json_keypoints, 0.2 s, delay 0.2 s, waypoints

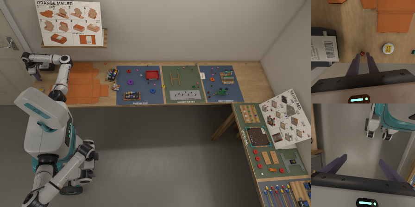R 303 -217 1064, 0 0 -100, 0 100 0, 128. L -218 612 839, 0 0 -100, 15 -99 0, 27. Base. Camera 511 -583 2394, 13 50 -86, 99 -10 10
{"right": {"points": [303.1, -217.1, 1184.1, 303.2, -290.9, 1064.0, 303.5, -142.9, 1064.3]}, "left": {"points": [-217.6, 611.4, 958.6, -214.2, 588.4, 838.6, -221.4, 634.9, 838.7]}, "base": [0.0, 0.0, 0.000]}

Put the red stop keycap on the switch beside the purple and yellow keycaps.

{"right": {"points": [302.9, -217.1, 1183.9, 303.0, -290.9, 1063.8, 303.3, -142.9, 1064.0]}, "left": {"points": [-217.1, 615.0, 954.0, -200.8, 598.3, 833.9, -233.7, 631.9, 834.0]}, "base": [0.1, 0.0, 0.000]}
